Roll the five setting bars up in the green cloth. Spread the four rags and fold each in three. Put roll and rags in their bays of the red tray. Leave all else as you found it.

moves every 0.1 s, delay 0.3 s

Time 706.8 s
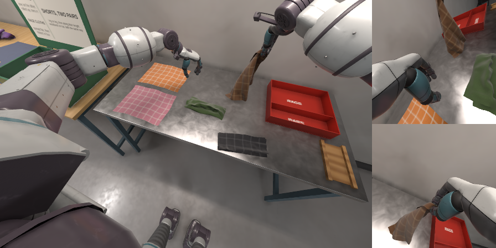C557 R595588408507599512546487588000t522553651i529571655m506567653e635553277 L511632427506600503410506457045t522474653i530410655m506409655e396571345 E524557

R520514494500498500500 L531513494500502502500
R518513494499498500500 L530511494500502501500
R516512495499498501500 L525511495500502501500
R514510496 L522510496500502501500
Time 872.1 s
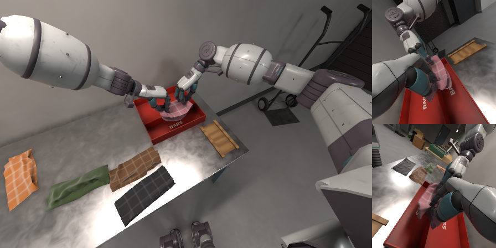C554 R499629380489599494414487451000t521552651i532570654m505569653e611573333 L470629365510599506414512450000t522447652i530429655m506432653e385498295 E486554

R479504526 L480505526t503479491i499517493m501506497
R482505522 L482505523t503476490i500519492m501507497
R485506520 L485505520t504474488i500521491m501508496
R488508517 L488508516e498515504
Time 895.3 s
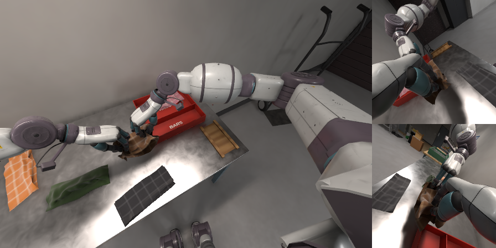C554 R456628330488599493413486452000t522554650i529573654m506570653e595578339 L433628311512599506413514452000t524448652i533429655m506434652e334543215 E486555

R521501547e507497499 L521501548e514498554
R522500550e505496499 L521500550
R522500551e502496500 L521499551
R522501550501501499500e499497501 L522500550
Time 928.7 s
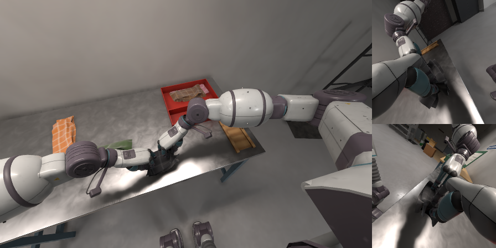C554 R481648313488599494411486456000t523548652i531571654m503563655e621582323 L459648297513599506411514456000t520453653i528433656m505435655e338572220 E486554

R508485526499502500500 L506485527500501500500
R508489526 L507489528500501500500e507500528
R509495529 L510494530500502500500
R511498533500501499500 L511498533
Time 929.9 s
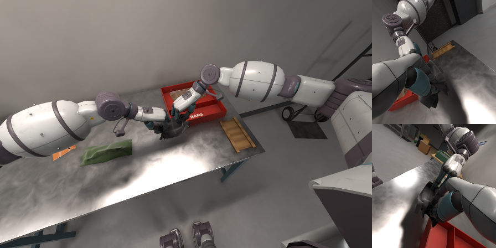C554 R495634352487599495409486462000t523548652i531571654m503562655e626573323 L471635337513599505409514462000t520453653i528433656m505436655e353578259 E486554

R524501549e493499506 L524501551501502500500
R524499550501503499500 L524500552
R524501549501503499500 L523500552501502500500
R523501549 L522500551
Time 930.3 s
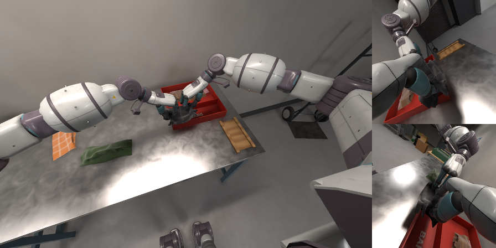C554 R506635375487599495407485465000t523548652i531571654m503562655e625572324 L482635361513599504407514466000t520453653i528433656m505436655e366580277 E486554

R522500546501502499500 L521500549501502501500
R520500543501502499500e483496512 L519501545501502501500
R518500538501503499500e484495512 L517500540
R514500532e484497511 L513500533501501500500
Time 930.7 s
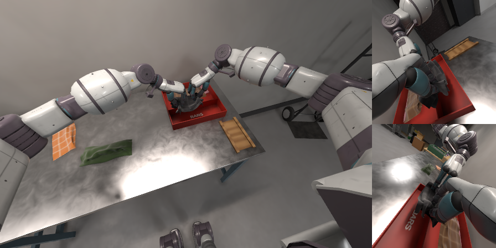C554 R516635396486599495406485468000t523548652i531571654m503562655e620573328 L492634382514599504406514468000t520453653i528433656m505436655e382581293 E486554

R510501524e486499509 L509500526
R506502518501501499500e488499508 L505502520
R503505513 L502505514
R500510509 L500510509501500500500
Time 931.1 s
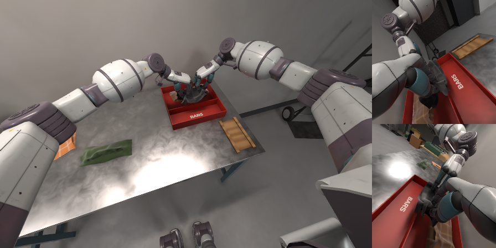C554 R523635412486599496405486471000t523548652i531571654m503562655e612572333 L499635399514599503405514471000t520453653i528433656m505436655e398581304 E486554

R500517507500501500500 L500516507501501500500
R500521506 L500520506
R500524505 L500521506
R500524504 L500522505
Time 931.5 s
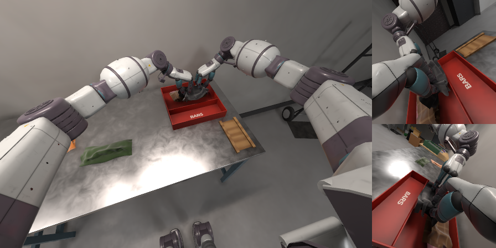C554 R525637419487599496405486472000t523548652i531571654m503562655e608572335 L500637406514599504405514472000t520453653i528433656m505436655e405581307 E486554

R500520504 L501518503
R499514503 L500513502
R500507501 L499506502
hold
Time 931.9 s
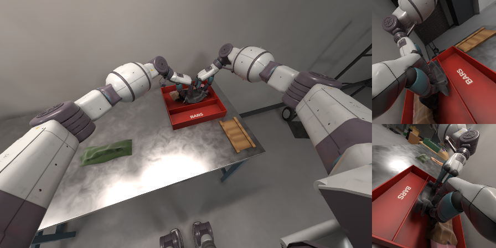C554 R525646421486599496405486473000t523548652i531571654m503562655e603577336 L500645408514599504405514472000t520453653i528433656m505436655e409585307 E486554

hold
L500500499
hold
hold
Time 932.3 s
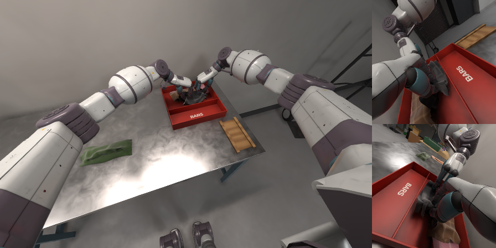C554 R525650422486599496405486473000t523548652i531571654m503562655e601579336 L500649409514599504405514472000t520453653i528433656m505436655e411587307 E486554

hold
L500500500
R499501500 L499501500
R497504499e499498501 L497501500
R494507499 L494502499
R492508498 L492503499
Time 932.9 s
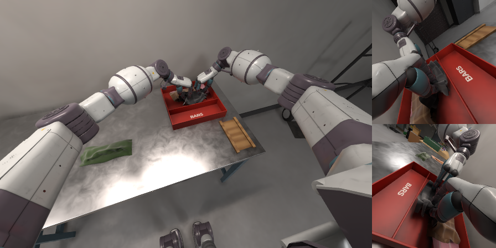C554 R525650421487599496405486473000t523548652i531571654m503562655e601579336 L500649409514599504405514472000t520453653i528433656m505436655e411587307 E486554

R490511497 L491505498
R489513498 L490505498
R489513498 L490505498
R490512498 L491506498
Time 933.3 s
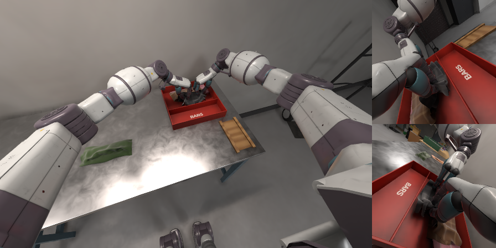C554 R523652421487599496405486473000t523548652i531571654m503562655e600579336 L498650409514599504405514473000t520453653i528433656m505436655e409587306 E486554

R491511498 L492507498
R493510499 L494506499
R497509499 L497507500
R501507500 L500508500
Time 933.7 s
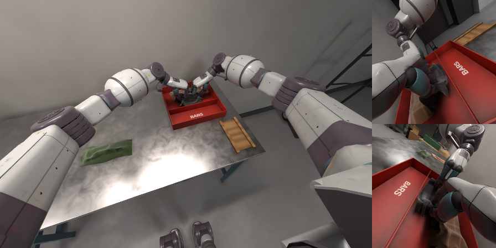C554 R519658420487599496405486473000t523548652i531571654m503562655e597582337 L494652408514599504405514472000t520453653i528433656m505436655e407588305 E486554

R504505501 L503509500
R507503502 L505510501
R508503502 L506512501
R509503502 L507513502
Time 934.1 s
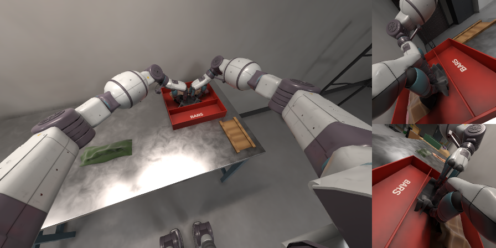C554 R517661420487599496405486473000t523548652i531571654m503562655e595584337 L493655408514599504405514472000t520453653i528433656m505436655e407590304 E486554

R508502502 L507511502
R507502502 L505508502
R505502501 L503505501
L502503501
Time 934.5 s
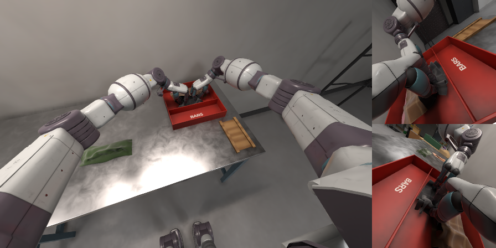C554 R519662421486599497405486472000t523548652i531571654m503562655e595584337 L495660408514599504405514473000t520453653i528433656m505436655e410592305 E486554

hold
R501502501
hold
Lt505466485
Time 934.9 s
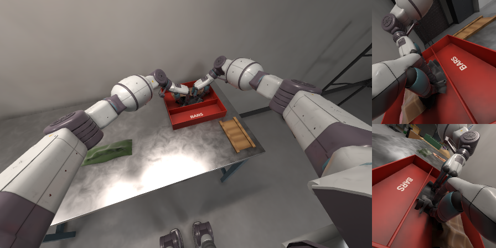C554 R521662421486599497405486473000t523548652i531571654m503562655e596584337 L496662409514599504405514472000t520453653i528433656m505436655e412593305 E486554

R501502501500500499500t502524490i498484494m504490494 L500502500500500501500t504470488i501521491m501509495
R502502501500500498500t500512497i498491498m503498497 L500503500499500502500t503482494i501512495m501504497
R502502501500500497500t499498501i499499501m502507499 L499503500499501503500t501497499i501500498m501496499
R503502501500500497500m501506499 L499503500t500499500i499498499m500498500
R503502501501500497500t498494501i500501500m501509499 L498503500499500502500t501501500i500498499m500495500
Rt498496501i500499499m501505499 L498503500499500502500
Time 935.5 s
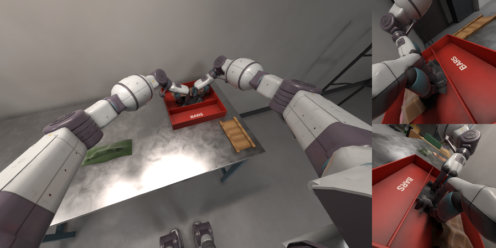C554 R521662421488599497405487472000t523548652i530571654m505564655e596584337 L496662408512599504405513472000t521453653i530433656m505435655e412592306 E486554

R503502501500500498500t498492501i500503499m501507499 L498503499499500502500t501505500i500497499m500494500
R503503501500500498500i500502500m500502500e501495501 L497503499499500502500t501504501i500499499m500497500
R503503501t499489501i500505500m500503501 L496503499499500502500t501508501i500496499m500496500
R503502501500500498500t499490501i500502500m500500501 L497502500t500508501i500498500m500499500
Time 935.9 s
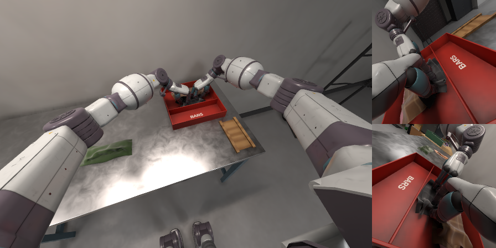C554 R522662421491600498404491472007t522546653i530572655m506573654e596583337 L496662408509600503404509473003t521452653i530429655m506430655e413591306 E486554

R503503501t500487501i500505500m500503501 L497503500500500501500t500512501i500496501m500497500
R503503502500500499500t500490501i500501500m500501500 L497503500500500501500i500499501m500499500
R503503502t500489501i500504501m500504500 L496503500499500501500t500513501i500496501m500496500
R503503502500500499500t500492501 L496503500499500501500t500510501i500499500m500499500
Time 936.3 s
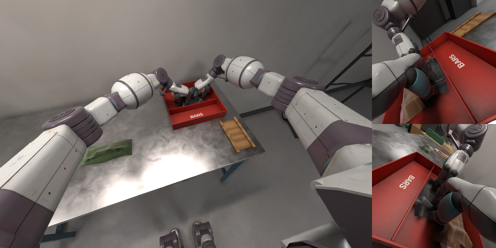C554 R524662422494600498404493472016t520540653i530576654m506577654e596581337 L495662408507600502404507473010t522455653i530426654m506425654e412590307 E486554

R503503501t501490500i500505500m500507500 L497503500t500512501i500496500m500496500
R504503501t501493501i500502500m500502500 L497503500t500508501i500498500m500498500
R504503501500500500500t501492500i500504500m500504500 L497503500t501510500i500495500m500495500
R503503502t501494500i500503500 L496504500t501507500i500498500m500498500
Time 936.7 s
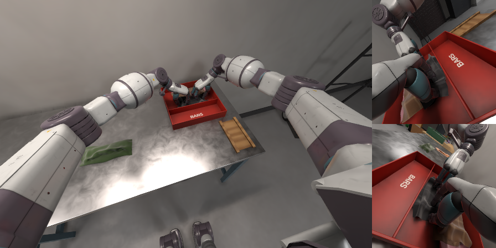C554 R525662422495600499404495472028t520532653i530580655m506580655e596581338 L493662408505600501404505473022t521465653i530423655m506423655e412589307 E486554

R503504502t501491500i500506500m500505500 L496504499500500500500t501508500i500495500m500495500
R503503501t501495500i500503500m500502500 L496504499i500497500m500497500
R503503501t501493500i500505500m500505500 L496503500t500509501i500494500m500494500
R503503501i500502500m500505500 L496504500t500506501i500497500m500497500
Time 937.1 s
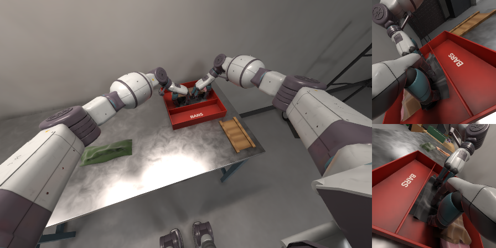C554 R526662422496600499404496472036t521527653i530583655m506584655e597581337 L493662407505600501404505473031t521470653i530419655m506419655e411589307 E486554

R503503501t501492500i500505500m500508500 L496504500t500509501i500495500m500495500
R504503501t500491500i500506500m500509500 L496504500t500511500i500493500m500493500
Rm500508500 L496504500t500512500i500492500m500492500
Rt500494501 L497504500500500500500m500495500
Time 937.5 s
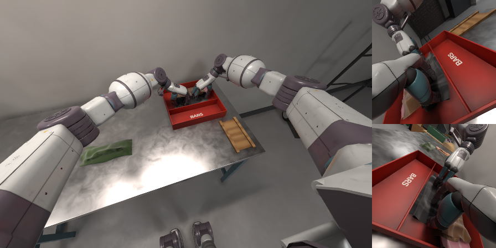C554 R527662423496600499404496472047t522522653i530589655m506589654e597581337 L491662407504600502404505473042t522476653i530414655m506413655e410589306 E486554

R501503501m500504500
Rt500505501i500496500m500499500 Lt501505500
Rt500513499i500491498m500495499 Lt501503501
Rt501521498i500487498m500492499 Lt501502501
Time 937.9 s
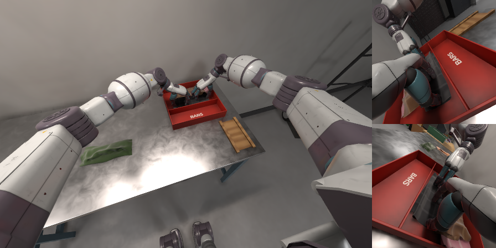C554 R528662423496600499404496472060t522516652i530595655m506598654e597581337 L491662407504600501404504473057t521483653i530406655m506406655e409589306 E486554

Rt501521497i500488498m500492499 Lt501500501
Rt501512498i500494499 Lt501499500
Rt500502500i500498500m500495500 Lt500498500
Rt499496502i500500501 Lt500498500
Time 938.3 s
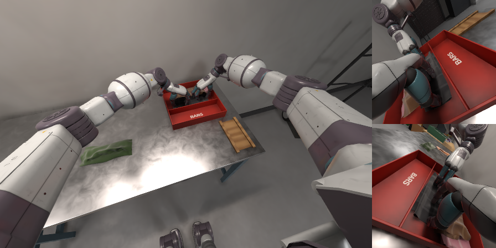C554 R528662423496600499404496472043t522527652i530586653m506595654e597580337 L490662407504600502404504473059t521484653i530405655m506406655e409589306 E486554

Rt499495502i500501501 Lt500498500
Rt499495501 Lt500497500
Rt499497501i500500501m500497501 Lt500497500
Rt500497501m500498501 Lt500496500
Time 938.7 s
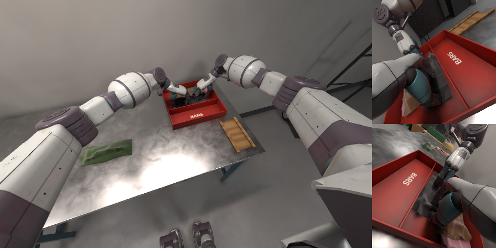C554 R528662423496600499404495472027t523537651i530581653m506589654e597581337 L490662407504600501404504473057t522483653i530405655m506406655e409589306 E486554

Rt500497501 Lt500496500
Ri500499500m500498500 Lt500496500
Rt500498501
Lt500497500
Lt500497500
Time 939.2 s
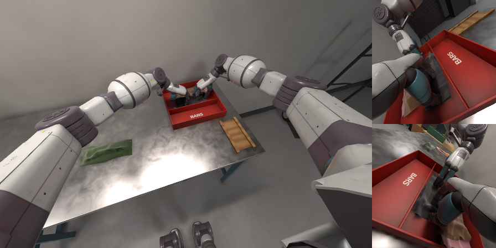C554 R528662423496600499404495472029t522535652i530581655m506587654e597581337 L490662407504600501404504473055t522480653i530405655m506406655e409589306 E486554

Ri500499500
R500500501m500499500 L501501500
R500496501 L501497500
R500491501m500499500 L501492501
R500487500m500499500 L501487501
R499484499 L501484500t500501500
R499483499t500498500i500505500m500501500 L500483499t500502500
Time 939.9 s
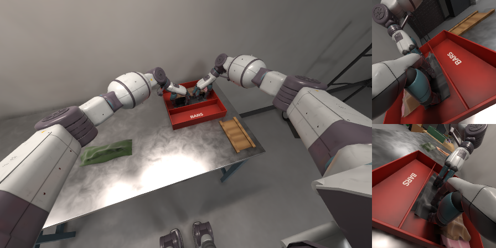C554 R528662423496600499404496472028t522534653i530580654m506585654e598580337 L490661406504600501404504473052t521478653i530405655m506406655e409589306 E486554

R499479498t500494500i500509500m500505500e510488500 L500479498
R499475495t500491500i500511500m500508500e514486499 L500474496
R500469491t500490500i500511500m500509500e518485496 L498469491
R500466488500500500500 L498465487
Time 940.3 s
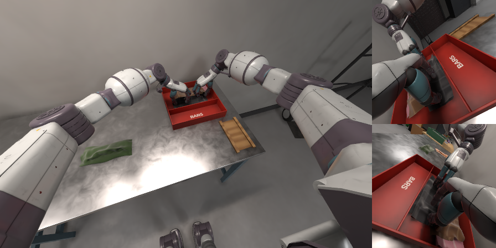C554 R527656423496600499404495472028t522533653i530580654m506584654e600578337 L491656407504600502404505473052t521477653i530405655m506406655e407586306 E486554

R500467485m500504500 L498468484
R500475483t500501500i500499500m500499500 L498476482t500501500m500499500
R500483482499499500500t500498500i500501500m500502500 L497484479499498500500t500502500i500499500m500498500
R499488480500497500500i500502500 L497489474499496500500
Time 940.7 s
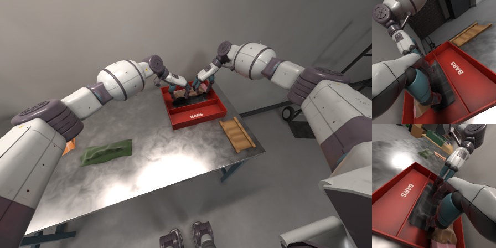C554 R527644420496600499404496472048t522524653i530592655m506592654e607571335 L490644404504600502404504473053t521478653i530405655m506406655e400580305 E486555

R498491476500493500500 L497495465499493500500
R498492472499490500500e510494495 L496496457499491500500
R496492469499487500500t500499500 L496495451499488500500
R496494468500485499500 L497495448499486499500
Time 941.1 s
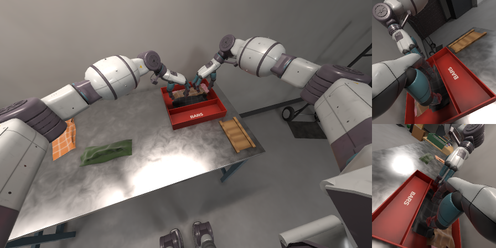C554 R527634412496600500404496471053t521521653i530595654m506595654e615569332 L489634394504600502405504470055t521480653i530404655m505404655e391576301 E486554

R497497476500488499500 L502497458499490499500e480520474
R499498487499493500500 L503499476500495499500e500550476
R500500494499496500500 L499501490499496500500e514565477
R499501496499497500500 L496502494499496501500e517557479
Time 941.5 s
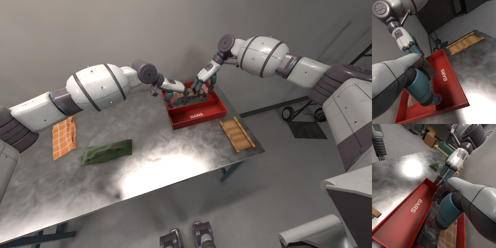C554 R526631400497600500411497454056t521520653i530596654m506596654e619567330 L488632375503600502411504454056t521480653i530404655m505404655e376575291 E486554

R499499495499497500500 L497500493500497501500e516544482
R499498494499497500500 L499499490500497500500e516537484
R499499493500497500500 L499500490500497500500e517536485
R499500494500497500500 L500500491500497501500e519534485
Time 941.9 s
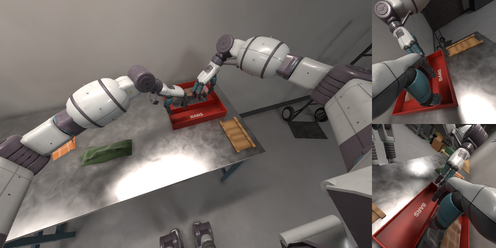C554 R525630395497600499415497448056t521520653i530596654m506596654e620567329 L488632367504600502415504448056t521480653i530404655m505404655e378596280 E486555

R500500494500497499500 L500501491499497501500e520531486
R499499495500497500500 L500500491499497501500e519527487
R499500492500496500500 L499501488500496501500e522532483
R499499488499494500500 L499500480500494501500e535545474
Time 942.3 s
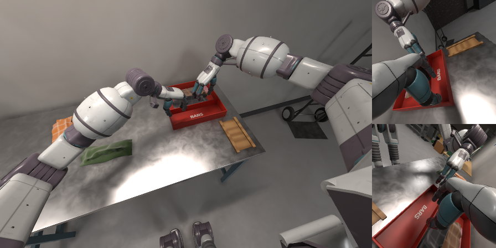C554 R525629392497600499417497444056t521520653i530596654m506596654e620567330 L488631363504600503417505444056t521480653i530404655m505404655e385611274 E486554

R498497484500492499500 L499499473500492501500e547553466
R498497483500491499500 L499498471500491501500e548548465
R499498484500492499500 L498499474500492501500e541536471
R499499490500494500500 L499500482499494501500e529522481
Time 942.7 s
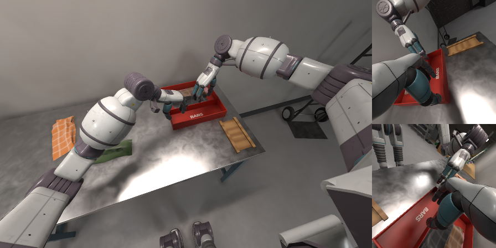C554 R525629389498600499421497439056t521520653i530596654m506596654e621567329 L487631357503600502421504439056t521480653i530404655m505404655e395625265 E486554

R499500496 Le515509492
hold
L500500501
hold
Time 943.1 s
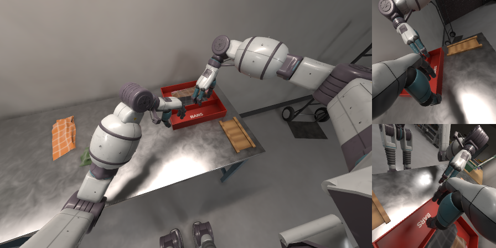C554 R524628383498600500428499430056t521520653i530596654m506596654e621566329 L486631347504600503429505430056t521480653i530404655m505404655e412641253 E486554

hold
hold
R500499499
L500500500
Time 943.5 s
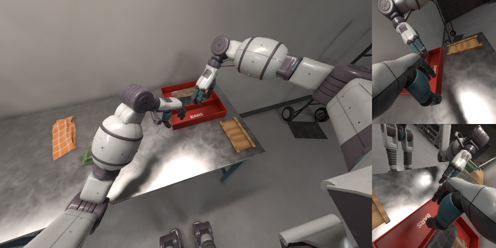C554 R524628382498600499429498430056t521520653i530596654m506596654e621566329 L487631347503600502429504430056t521480653i530404655m505404655e413642253 E486555

hold
hold
B501501503
B502504510
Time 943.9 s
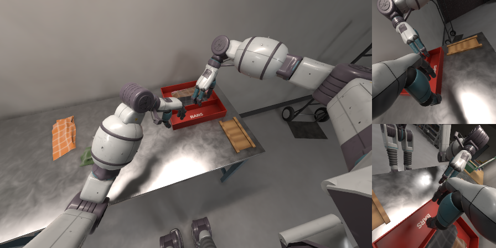C554 R524628382498600499429498430056t521520653i530596654m506596654e621566329 L487631347503600502429503430056t521480653i530404655m505404655e413642253 E486554

B504508522
B506512534
B508516545
B510521554
R499500500 B512524563
